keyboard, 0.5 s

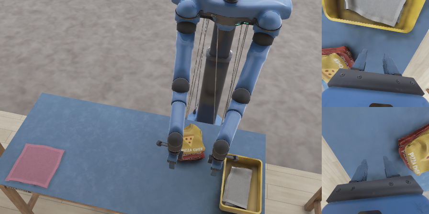R 88 1501 860, 0 100 0, 27 0 96, 46. L 309 1502 820, 0 100 0, -25 0 -97, 47. Base. Camera 1691, 1 77 64, 100 -1 0

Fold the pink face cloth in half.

B 1 -126 -0.1
